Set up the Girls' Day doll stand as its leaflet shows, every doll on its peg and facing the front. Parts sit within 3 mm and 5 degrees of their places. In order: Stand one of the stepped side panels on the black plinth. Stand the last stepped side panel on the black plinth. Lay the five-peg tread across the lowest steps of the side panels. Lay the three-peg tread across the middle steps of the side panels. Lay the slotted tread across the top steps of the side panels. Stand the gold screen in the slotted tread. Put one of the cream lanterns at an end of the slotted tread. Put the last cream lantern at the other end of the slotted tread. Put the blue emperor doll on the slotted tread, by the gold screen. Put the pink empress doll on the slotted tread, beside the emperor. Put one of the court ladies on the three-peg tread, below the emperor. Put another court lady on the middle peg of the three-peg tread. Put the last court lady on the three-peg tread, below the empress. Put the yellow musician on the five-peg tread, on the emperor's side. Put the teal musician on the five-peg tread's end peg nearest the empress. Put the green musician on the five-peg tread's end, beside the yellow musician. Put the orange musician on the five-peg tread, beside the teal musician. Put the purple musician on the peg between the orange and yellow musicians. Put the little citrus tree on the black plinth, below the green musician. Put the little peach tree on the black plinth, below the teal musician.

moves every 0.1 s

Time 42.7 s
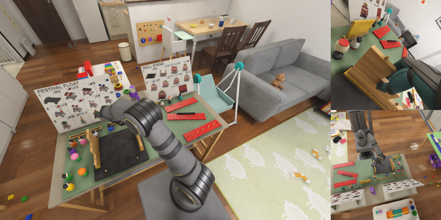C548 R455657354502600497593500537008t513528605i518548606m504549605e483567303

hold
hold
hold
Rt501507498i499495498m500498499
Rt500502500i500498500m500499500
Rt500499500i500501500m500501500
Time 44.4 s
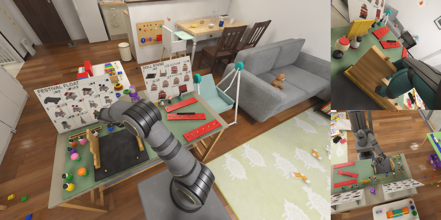C548 R454657353502600499593499537025t513521604i518558605m504557606e483567303

R501480494
R501473492
R501471491
R501479494
hold
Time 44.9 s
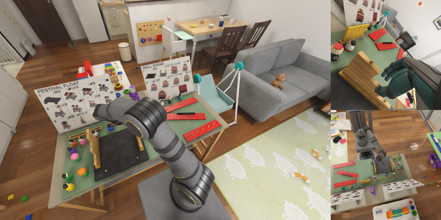C548 R455647350502600499593499537025t513520604i518558605m504557606e486562299

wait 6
R501500501
hold
hold
Ri500501500m500500499
Rt500493501i499509502m500492494
Rt499482502i497519502m500484481
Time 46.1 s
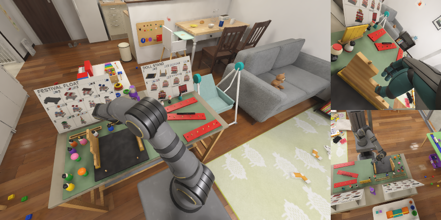C548 R455647350502600499593499537026t513519605i518560606m504556604e486562299

Rt500475500i496524500m501480467
Rt500476498i496522497m502488466
Rm501495480
Rt500492498m500499492
Rm500500495
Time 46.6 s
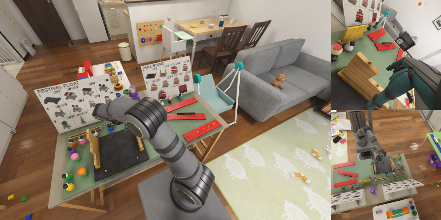C548 R455647350502600499593499537058t513491604i513587605m505536566e486562299

hold
hold
R503496501500501500500t500504501i499496501
R506493501500502500500
R516491503500506500500t500504501
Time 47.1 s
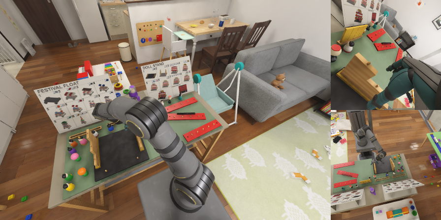C548 R455646350502600499593499536055t513493604i513583606m505537562e487561298

R527492504499510500500t500505501i500498500
R540495506498516500500t500501500i500502499
R550498507497520500500t500504501i500501500
R556501509497522499500t500506501i500499500m500500497
R559503509496523499500
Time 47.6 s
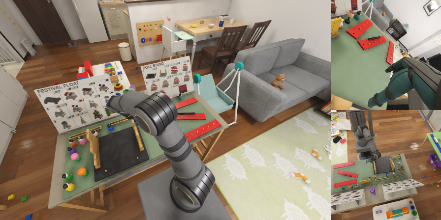C548 R473644352501600496599499513048t513498605i513580607m505537562e493558299

R559505509496523500500
R560506508497524500500t500495499i500505499m500500502
R560507509497523500500m500500503
R560508509497523500500
R560510509497523501500
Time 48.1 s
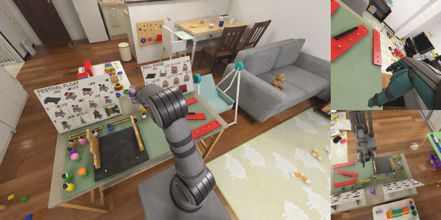C548 R499647355498600490597499476051t513496605i513583606m505537562e500557304

R560511508497523501500
R560512508497523501500
R560512508498524501500
R560513508498524502500
R560514508498523502500e523515526
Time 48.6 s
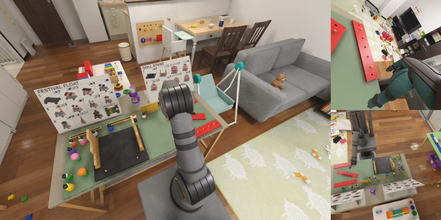C548 R526652358492599488582500443052t513495605i513583606m505537562e507561313

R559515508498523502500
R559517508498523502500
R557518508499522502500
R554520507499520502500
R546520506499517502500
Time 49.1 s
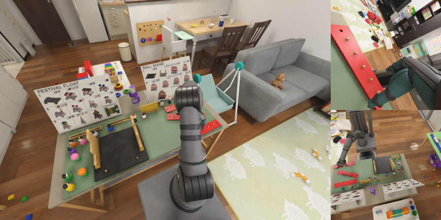C548 R552660361484598489557500418052t513495605i513583606m505537562e519571325

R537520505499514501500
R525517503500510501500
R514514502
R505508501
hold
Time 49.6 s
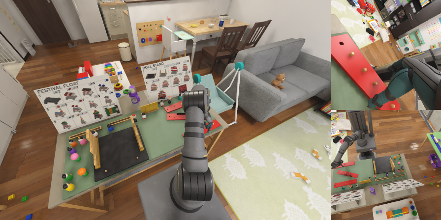C549 R562671364481598491545500411052t513495605i513583606m505537562e527583331

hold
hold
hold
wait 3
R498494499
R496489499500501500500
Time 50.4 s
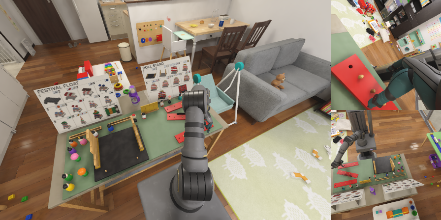C548 R562667363481598491545500411052t513495605i513583606m505537562e526579330

R491487498
R486488498
R478492497
R473496496
R473503496
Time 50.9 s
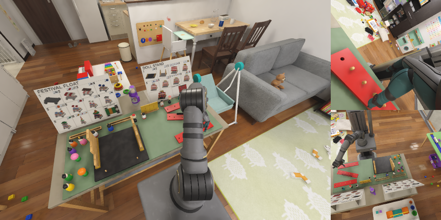C548 R555663362481598491544501410052t513495605i513583606m505537562e523575327

R478508497
R485512498
R492512499
R496509499
hold
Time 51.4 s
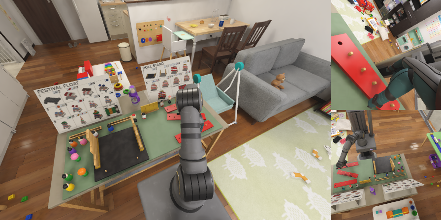C548 R549667361481598491544500410052t513495605i513583606m505537562e520575328

hold
hold
R500509500
R501518499
R501522499499500500500
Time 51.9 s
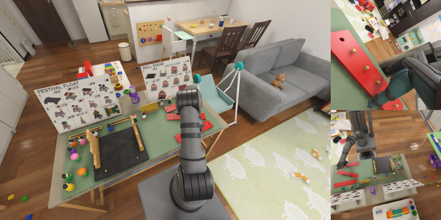C548 R549672360481598491544500410052t513495605i513583606m505537562e520577329

R500519500
R500512500
hold
hold
R500500500t500502500
Rt500505500i500497500
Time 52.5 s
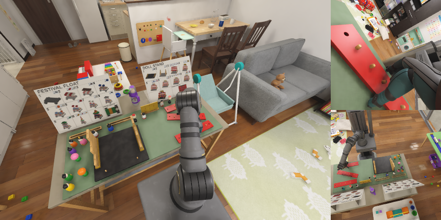C548 R549676360481598490544500410051t513496605i513583606m505537562e520580331

hold
Rt500504500
Rt500504500i500497500
Rt500504500i500497500
Rt500504500
Rt500503500i500497500
Rt500503500
Rt500503500i500497500
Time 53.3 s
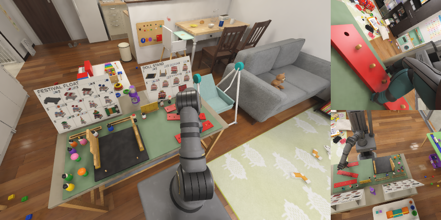C548 R549676360481598490544500410038t513505605i513575606m505537562e520580331

Rt500503500
Rt500503500i500498500
Rt500498500i500497500
Rt500504500i500496500m500500499
Rt500511500i500490500m500500497
Rt501517498i501485499
Rm500500497
Rt501516498i501484499m500500497
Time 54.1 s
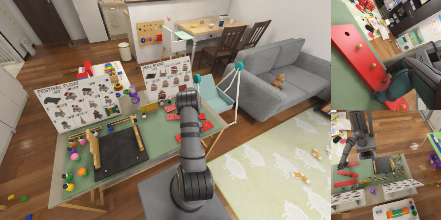C548 R549676360481598490544500410034t513508605i513573606m505537559e520580331

hold
Rm500500497
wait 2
R500489500m500500498
R499477500500499500500e501485491
R494464498500495500500
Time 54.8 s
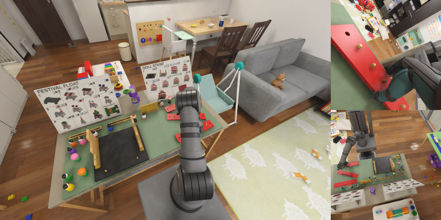C548 R549674360481598490544500410034t513508605i512572606m505537555e520578329

R488457496500490500500m500501498
R479458493500484500500
R474463491500480499500
R471469490500478499500
R470474489500478500500
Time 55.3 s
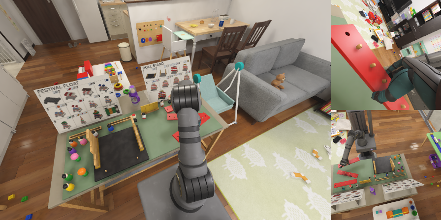C548 R540655357485598487565500424034t513508605i512572606m505538553e514565319

R470478489499477500500
R470481490499477500500
R470483490499477500500
R470485490500477500500
R469486489500477500500
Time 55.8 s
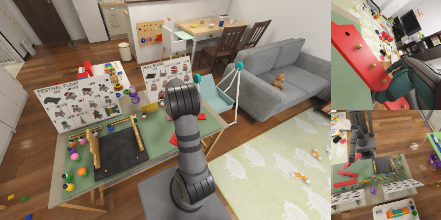C548 R526647353491598482587500452034t513508605i512572606m505538553e509556307

R469487489500477500500
R470488489499477500500
R470489490499478500500
R470490490499478500500
R470490489500477500500
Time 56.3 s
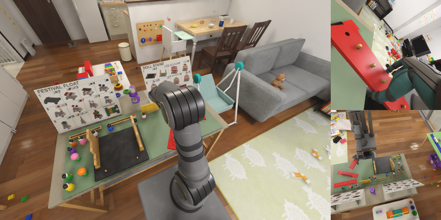C548 R513642348498598479599499485034t513508605i512572606m505538553e508551297

R470491489500477501500
R470491489500477501500
R470492490499477500500
R470492490500477500500
R470493489500477500500
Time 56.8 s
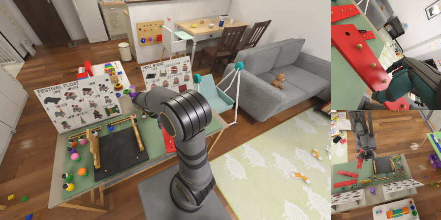C548 R501638344504598480598499518034t513508605i512572606m505538553e508549290

R471494489500478500500
R470495489500478500500t500516498
R470495489500477500500
R470495489500477500500
R471496489500477500500
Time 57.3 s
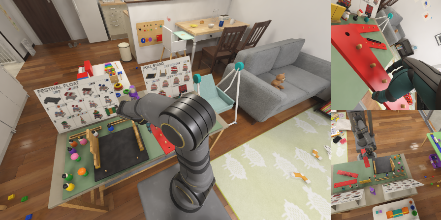C548 R486636338512598483584499555034t513508604i512572606m505538553e509548284

R470497489499477501500
R470497489499477501500
R471497489500477500500
R471498489500477500500
R471499489500477500500
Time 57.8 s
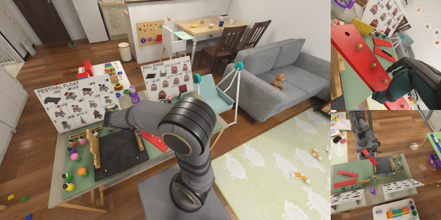C548 R472635333517598488559499581034t513508604i512572606m505538553e508547282

R470500490500477501500
R470500489500477501500
R471501489500478500500
R471502489500477500500
R471503489500477500500
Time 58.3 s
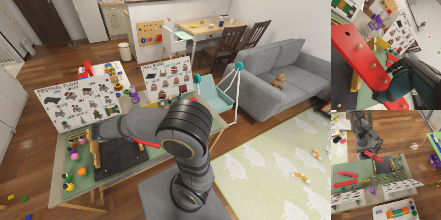C548 R459635329520598495527499596034t513508604i512572606m505538553e507547280

R471504489500477501500
R471505489500477501500
R471507489500477501500
R471509489500477500500
R471513489500477500500
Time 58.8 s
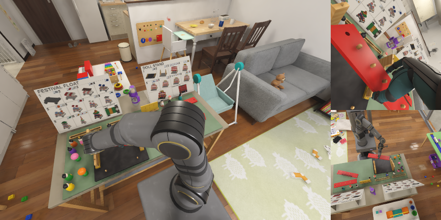C548 R445638324521598503491499600034t513508604i512572606m505538553e504548280

R471516490500478500500
R474523490500479501500
R478528492500482501500
R486531496499488501500
R493530501499494500500
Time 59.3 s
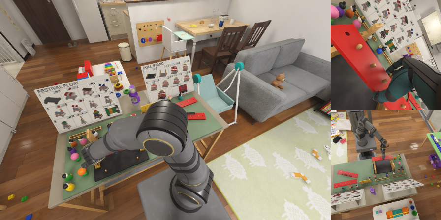C548 R434649320519598509462499593034t513508604i512572606m505538553e497551283

R498528505
R500524507
R500516506
hold
hold
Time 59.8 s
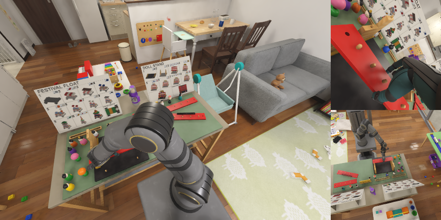C548 R433658322519598508461500592034t513508604i512572606m505538553e491554286

hold
hold
hold
R502499501
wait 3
R501501502501500500500
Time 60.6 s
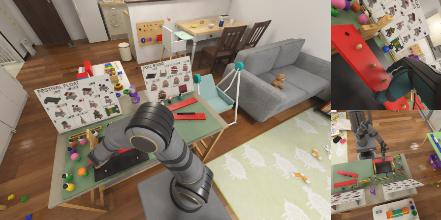C548 R434658322519598508461500592034t513508604i512572606m505538553e491554286

R501504502
R500506502
R500507501
R500508501
R501507501
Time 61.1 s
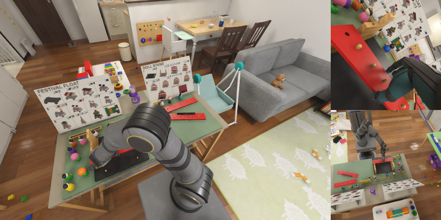C548 R434661322519598509461499592034t513508604i512572606m505538553e489556287

R501504501
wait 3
R501500501t500508500i501492500
Rt501500500i500499500
Rt500499500i500501500
Rt500499500i500502500
Rt500498500i500502500
Rt500498500i500503500
Rt500491500i500507500m500499504
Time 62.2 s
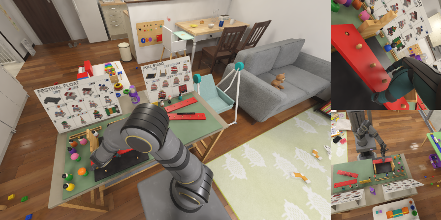C548 R434662323519598509461499592039t513505605i513576606m505538553e488556287

Rt500492500i500505500m500500505
Rt500495500i500502500m500500505
Rm500500505
R500494500m500500504
R500482500m500499504
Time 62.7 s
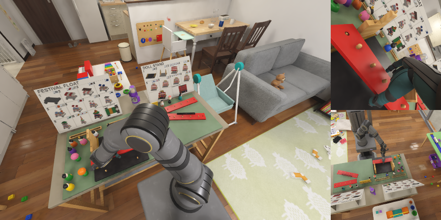C548 R434662323519598509461499592048t513498605i513580606m505537560e488556287

R502468502t500497500i500503500
R504454504
R509446509
R515441516500500501500
R524444525499500501500
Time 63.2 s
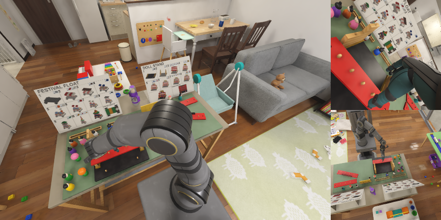C548 R435645324519598509461499592052t513495605i512583606m505536562e502549282

R532450533499500502500
R538460540499500502500
R542470545499499502500
R545480548499499502500
R547488550499499502500
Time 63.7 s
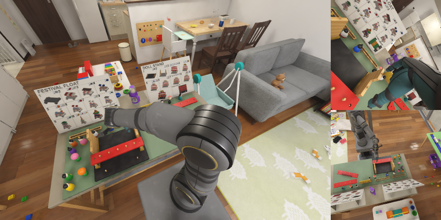C548 R453625342515599508460499592052t513495605i512583606m505536562e517545275

R548494551499500502500
R548499551499500503500
R548503551499499503500
R548507551499499502500
R548511551499499502500
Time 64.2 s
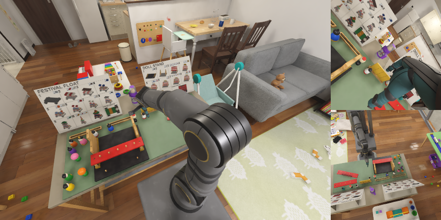C548 R474625364510599505459499591052t513495605i512583606m505536562e519545278

R548513550499499502500
R548516550499499502500
R547518549500499502500
R546520549500499502500
R545522548499499502500
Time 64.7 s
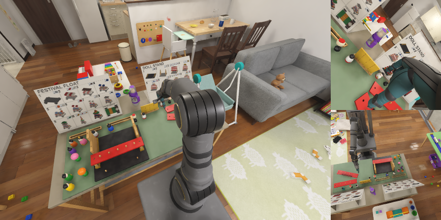C548 R496632386507600503459500591052t513495605i512583606m505536562e515549293

R545525547499499503500
R544527546
R543529545500500503500
R542531545499500502500
R540534543499499502500
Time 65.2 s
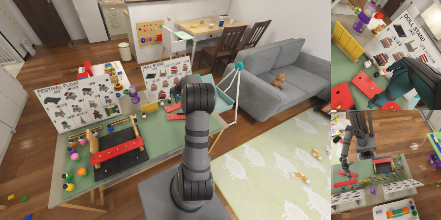C548 R516645406503600501458500591052t513495605i512583606m505536562e522560315

R538537541499499502500
R534538536
R528538530500500501500
R520535522500499501500
R512531514
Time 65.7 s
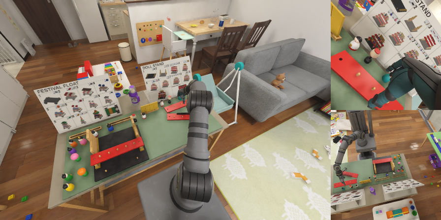C548 R530662421500600499457501590052t513495605i512583606m505536562e530580330

R506523508
hold
R500504501
hold
hold
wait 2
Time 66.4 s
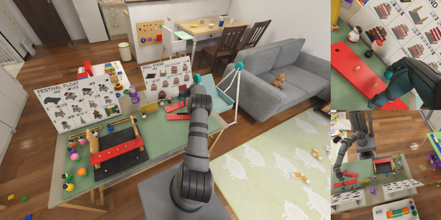C548 R532668423500600500457500590052t513495605i512583606m505536562e532586332

R499500499
hold
hold
hold
R500509500500501500500
R500518499
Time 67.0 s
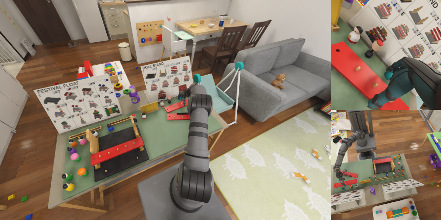C548 R532668423500600500457500590052t513495605i512583606m505536562e532586332

R500522499
R500519499
R500512500
hold
R500501500
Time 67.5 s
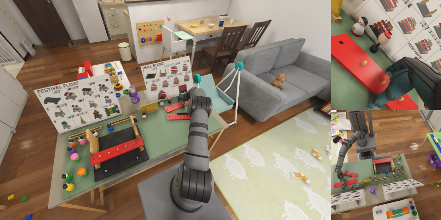C548 R532676423500600500458500591052t513495605i512583606m505536562e533590333

Rt500503500
Rt500505500i500497500
hold
Rt500504500
Rt500504500i500498500
Rt500504500i500497500
Rt500504500
Rt500504500i500497500
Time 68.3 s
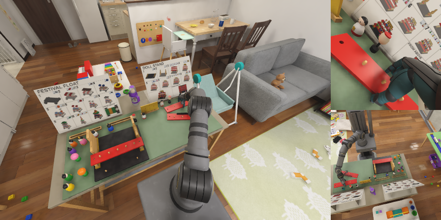C548 R532676423500600500458500591041t513504605i513577606m505536562e533590333

hold
Rt500503500i500498500
Rt500503500i500498500
Rt500503500i500498500
Rt500499500i500498500
Rt500502500i500499500
Rt500508500i500493500m500500498
Rt501515499i501487500m500500497
